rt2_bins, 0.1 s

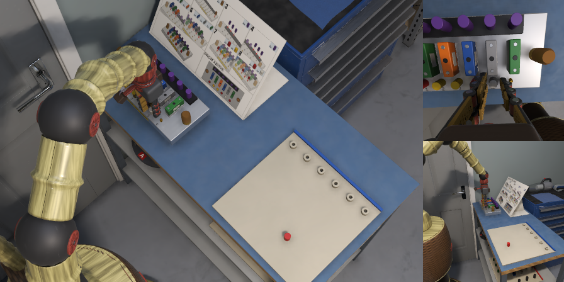R 495 363 64, 0 0 -100, 10 -100 0, 26. Camera 185 -399 1658, 22 33 -92, 80 -60 -3

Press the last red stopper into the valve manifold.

0 128 126 139 128 128 128 205
